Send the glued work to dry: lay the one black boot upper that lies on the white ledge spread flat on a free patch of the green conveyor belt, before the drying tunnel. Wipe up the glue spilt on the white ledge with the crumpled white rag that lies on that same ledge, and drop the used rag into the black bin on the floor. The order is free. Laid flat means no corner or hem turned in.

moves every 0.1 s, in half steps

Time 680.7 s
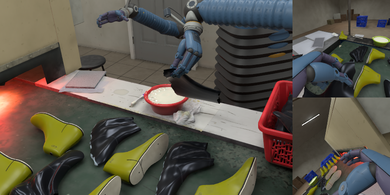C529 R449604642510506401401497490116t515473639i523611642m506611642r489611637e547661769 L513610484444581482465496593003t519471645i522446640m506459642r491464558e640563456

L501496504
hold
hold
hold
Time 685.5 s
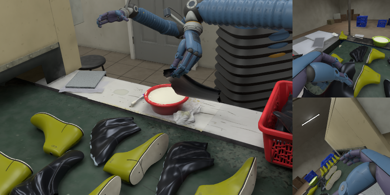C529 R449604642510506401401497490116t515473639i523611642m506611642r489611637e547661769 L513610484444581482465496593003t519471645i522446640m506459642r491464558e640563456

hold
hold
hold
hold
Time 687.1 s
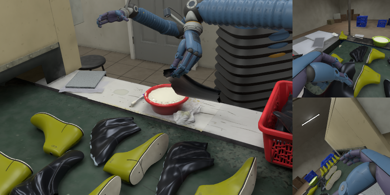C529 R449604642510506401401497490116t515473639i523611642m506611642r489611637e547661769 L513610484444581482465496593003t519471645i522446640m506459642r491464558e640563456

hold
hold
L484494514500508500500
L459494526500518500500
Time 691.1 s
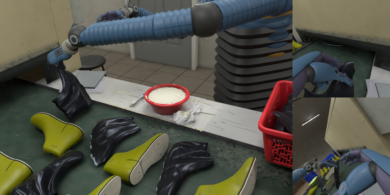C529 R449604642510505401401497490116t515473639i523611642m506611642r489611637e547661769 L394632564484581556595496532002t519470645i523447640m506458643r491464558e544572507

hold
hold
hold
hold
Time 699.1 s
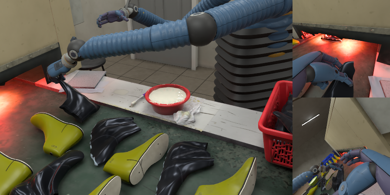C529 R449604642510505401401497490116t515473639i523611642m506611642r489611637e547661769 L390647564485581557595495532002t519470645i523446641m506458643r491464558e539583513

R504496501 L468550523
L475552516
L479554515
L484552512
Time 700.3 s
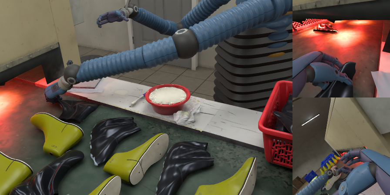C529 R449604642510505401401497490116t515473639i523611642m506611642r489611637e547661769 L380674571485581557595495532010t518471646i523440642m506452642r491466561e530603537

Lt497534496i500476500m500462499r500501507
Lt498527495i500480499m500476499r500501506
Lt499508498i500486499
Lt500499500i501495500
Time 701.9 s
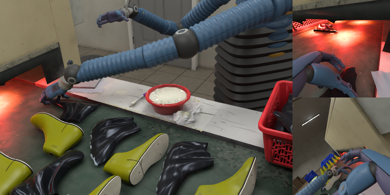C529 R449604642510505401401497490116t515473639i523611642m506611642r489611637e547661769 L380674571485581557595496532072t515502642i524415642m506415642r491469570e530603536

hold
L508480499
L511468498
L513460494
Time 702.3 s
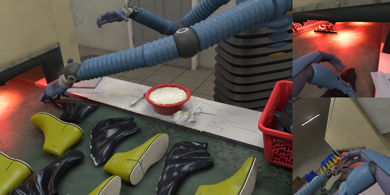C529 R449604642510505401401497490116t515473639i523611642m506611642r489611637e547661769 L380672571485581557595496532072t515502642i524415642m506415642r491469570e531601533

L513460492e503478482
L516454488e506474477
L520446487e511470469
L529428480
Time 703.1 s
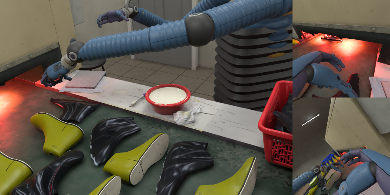C529 R449604642510505401401497490116t515473639i523611642m506611642r489611637e547661769 L391645563484581556595496532072t515502642i524415642m507415642r491469570e540581512

L523448485
L513472494
hold
hold
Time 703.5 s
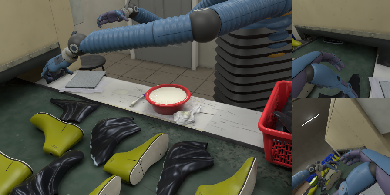C529 R449604642510505401401497490116t515473639i523611642m506611642r489611637e547661769 L393639561484581556595496532072t515502642i524415642m507415642r491469570e543577508

hold
hold
L502494498
hold
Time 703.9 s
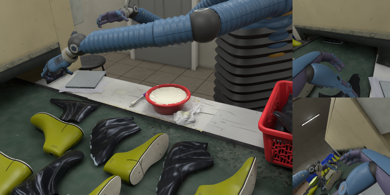C529 R449604642510505401401497490116t515473639i523611642m506611642r489611637e547661769 L393639561485581557595496532072t515502642i524415642m507415642r491469570e543577508

hold
R502496498 L504498501
hold
hold
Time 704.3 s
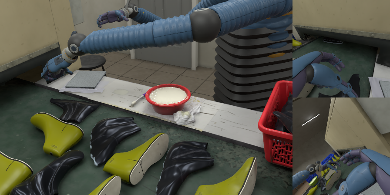C529 R449604642510505401401497490116t515473639i523611642m506611642r489611637e547661769 L393639561485581557595496532072t515502642i524415642m507415642r491469570e543577508

hold
hold
hold
hold
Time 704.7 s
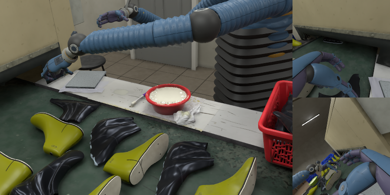C529 R449604642510505401401497490116t515473639i523611642m506611642r489611637e547661769 L393639561485581557595496532072t515502642i524415642m507415642r491469570e543577508

hold
hold
hold
hold
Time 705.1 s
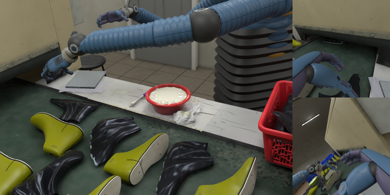C529 R449604642510505401401497490116t515473639i523611642m506611642r489611637e547661769 L393639561485581557595496532072t515502642i524415642m507415642r491469570e543577508

hold
hold
hold
hold
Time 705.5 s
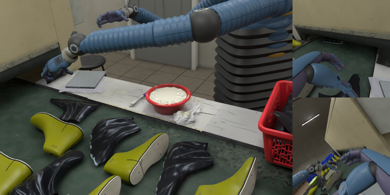C529 R449604642510505401401497490116t515473639i523611642m506611642r489611637e547661769 L393639561485581557595496532072t515502642i524415642m507415642r491469570e543577508

hold
hold
hold
hold
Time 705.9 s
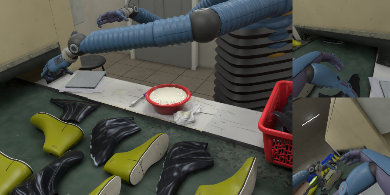C529 R449604642510505401401497490116t515473639i523611642m506611642r489611637e547661769 L393639561485581557595496532072t515502642i524415642m507415642r491469570e543577508

hold
hold
hold
hold
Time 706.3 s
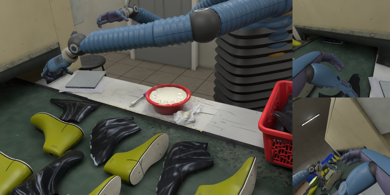C529 R449604642510505401401497490116t515473639i523611642m506611642r489611637e547661769 L393639561485581557595496532072t515502642i524415642m507415642r491469570e543577508

hold
hold
hold
hold
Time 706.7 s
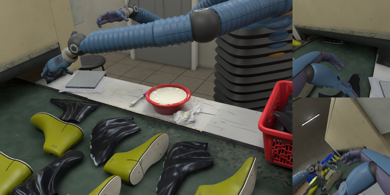C529 R449604642510505401401497490116t515473639i523611642m506611642r489611637e547661769 L393639561485581557595496532072t515502642i524415642m507415642r491469570e543577508

hold
hold
hold
hold
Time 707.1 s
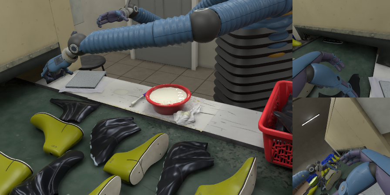C529 R449604642510505401401497490116t515473639i523611642m506611642r489611637e547661769 L393639561485581557595496532072t515502642i524415642m507415642r491469570e543577508

hold
hold
hold
hold
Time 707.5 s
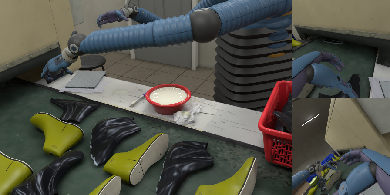C529 R449604642510505401401497490116t515473639i523611642m506611642r489611637e547661769 L393639561485581557595496532072t515502642i524415642m507415642r491469570e543577508

hold
hold
hold
hold
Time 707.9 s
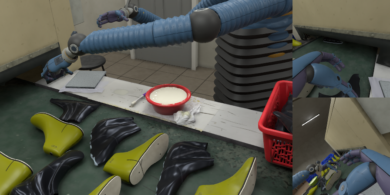C529 R449604642510505401401497490116t515473639i523611642m506611642r489611637e547661769 L393639561485581557595496532072t515502642i524415642m507415642r491469570e543577508

hold
hold
hold
hold
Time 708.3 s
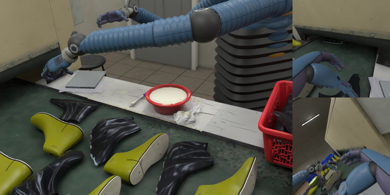C529 R449604642510505401401497490116t515473639i523611642m506611642r489611637e547661769 L393639561485581557595496532072t515502642i524415642m507415642r491469570e543577508

hold
hold
hold
hold
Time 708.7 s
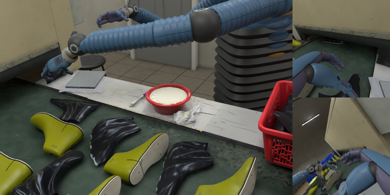C529 R449604642510505401401497490116t515473639i523611642m506611642r489611637e547661769 L393639561485581557595496532072t515502642i524415642m507415642r491469570e543577508

hold
hold
hold
hold
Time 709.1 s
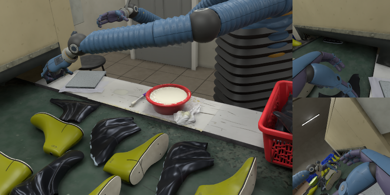C529 R449604642510505401401497490116t515473639i523611642m506611642r489611637e547661769 L393639561485581557595496532072t515502642i524415642m507415642r491469570e543577508

hold
hold
hold
hold
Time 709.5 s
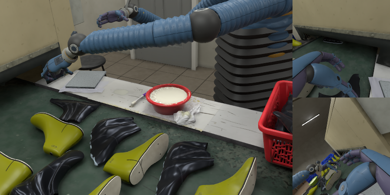C529 R449604642510505401401497490116t515473639i523611642m506611642r489611637e547661769 L393639561485581557595496532072t515502642i524415642m507415642r491469570e543577508

hold
hold
hold
hold
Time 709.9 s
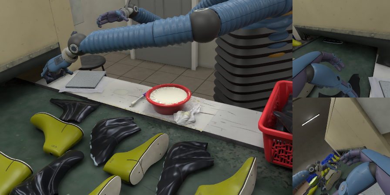C529 R449604642510505401401497490116t515473639i523611642m506611642r489611637e547661769 L393639561485581557595496532072t515502642i524415642m507415642r491469570e543577508

hold
hold
hold
hold
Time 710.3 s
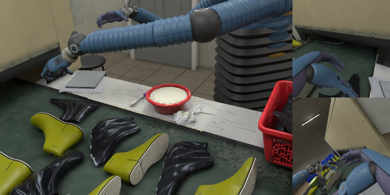C529 R449604642510505401401497490116t515473639i523611642m506611642r489611637e547661769 L393639561485581557595496532072t515502642i524415642m507415642r491469570e543577508

hold
hold
hold
hold
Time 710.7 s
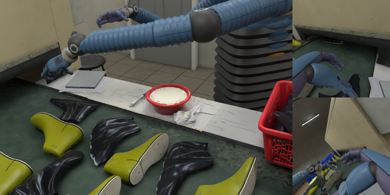C529 R449604642510505401401497490116t515473639i523611642m506611642r489611637e547661769 L393639561485581557595496532072t515502642i524415642m507415642r491469570e543577508

hold
L524492488500494500500t500497500i500503500m500503500
L550490476498486500500t500494501i500507500m500507500
L577484460498480500500t500491501i500510500m500510500e550442439
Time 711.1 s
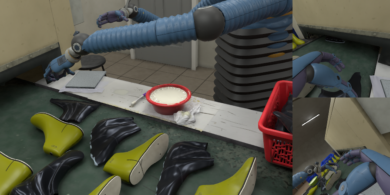C529 R448604642510505401401497490116t515473639i523611642m506611642r489611637e547661769 L398639559482581555593496537067t515500643i524418642m506418642r491469570e547573502

L594484454498476500500t500495501i500505500m500505500e561442433
L601484447496472497500t500495501i500505500m500505500
L603484449496472497500i500501500m500502500
L603486449498472498500t500491501i500504499m500504499r500500498
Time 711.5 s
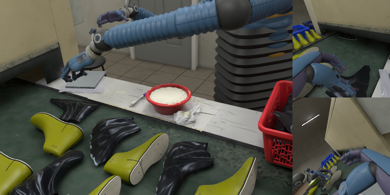C529 R449604642510505401401497490116t515473639i523611642m506611642r489611637e547661769 L418636548472583549584497554052t515493644i524425642m506425642r491469570e563562487

L603488449498472498500t500499500i500501500m500501500r500500501
R502496500 L601486449496472497500t500496501i500503500m500503500r500500499
L601484449496472497500t500503500i500499501m500499501r500500501e575494451
L601484449497472495500t500502499m500499500e574494457
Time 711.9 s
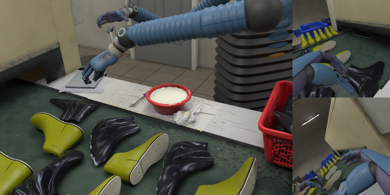C529 R449604642510506401401497490116t515473639i523611642m506611642r489611637e547661769 L439633537463583541571497570046t515489645i524427642m506428642r491469570e581561474

L603484449497472495500e573498461
L601486451496472497500e577500462
L601486451496472497500e572504467
L601484451497472495500t500501500e571504471
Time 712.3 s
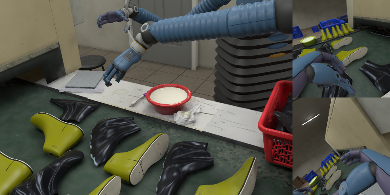C529 R449604642510506401401497490116t515473639i523611642m506611642r489611637e547661769 L460631526456585531555498584049t515490644i524426642m506426642r491469570e599561465

L601484451497472495500e575502471
L604496454497472495500e570510477
L604494460496470497500e570508479
L607496466496468497500
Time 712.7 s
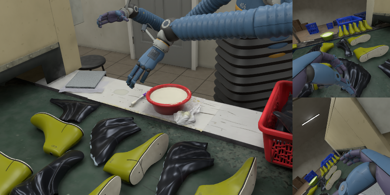C529 R449604642510506401401497490116t515473639i523611642m506611642r489611637e547662769 L481629516452585519536499593050t515491644i524426642m506426642r491469570e616562460

L610506473497468495500
L610514481497466493500
L609522491497466493500
L608530499495466493500e525514496
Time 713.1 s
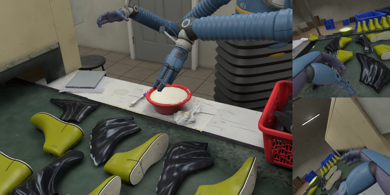C529 R449604642510506401401497490116t515473639i523611642m506611642r489611637e547661769 L504633511450587506512500599050t515491644i524426642m506426642r491469570e629566457

L607534505495466493500e515512496
L603538512497466493500e504510499
L602544518497466493500
L600542520497466493500
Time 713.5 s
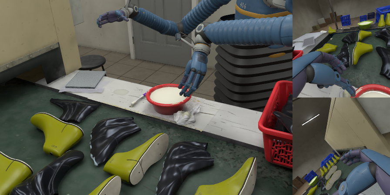C529 R449604642510506401401497490116t515473639i523611642m506611642r489611637e547661769 L526641512453588492488502599050t515491644i524426642m506426642r491469570e632568456

L594542519497468493500
L576534516497474493500
L555524513497482495500
L529512507499490496500
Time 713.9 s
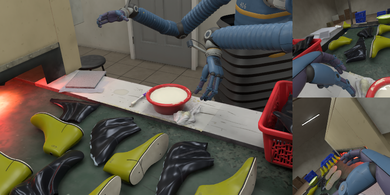C529 R449604642510506401401497490116t515473639i523611642m506611642r489611637e547661769 L542648515457589482469504595050t515491644i524426642m506426642r491469570e631572456

hold
hold
hold
hold
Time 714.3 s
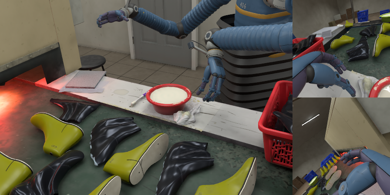C529 R449604642510506401401497490116t515473639i523611642m506611642r489611637e547661769 L543649515459589482468505595050t515491644i524426642m506426642r491469570e631572456

hold
L499498504
hold
L499498504
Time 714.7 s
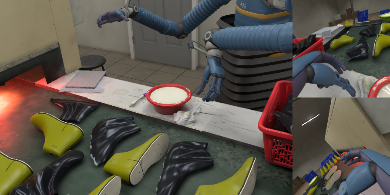C529 R449604642510506401401497490116t515473639i523611642m506611642r489611637e547661769 L543650515459589482468505595050t515491644i524426642m506426642r491469570e630573456

hold
hold
hold
hold
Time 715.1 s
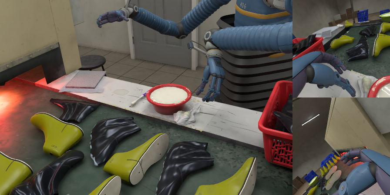C529 R449604642510506401401497490116t515473639i523611642m506611642r489611637e547661769 L543650515459589482468505595050t515491644i524426642m506426642r491469570e630573457

hold
hold
hold
hold
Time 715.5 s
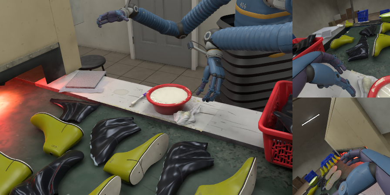C529 R449604642510506401401497490116t515473639i523611642m506611642r489611637e547661769 L543650515459589482468505595050t515491644i524426642m506426642r491469570e630573457

hold
hold
hold
hold
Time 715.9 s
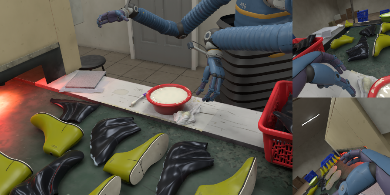C529 R449604642510506401401497490116t515473639i523611642m506611642r489611637e547661769 L543650515459589482468505595050t515491644i524426642m506426642r491469570e630573457

hold
hold
hold
hold
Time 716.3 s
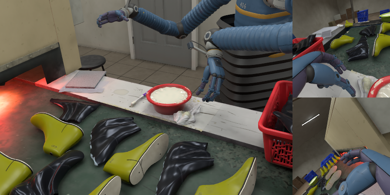C529 R449604642510506401401497490116t515473639i523611642m506611642r489611637e547661769 L543650515459589482468505595050t515491644i524426642m506426642r491469570e630573457

hold
hold
hold
hold
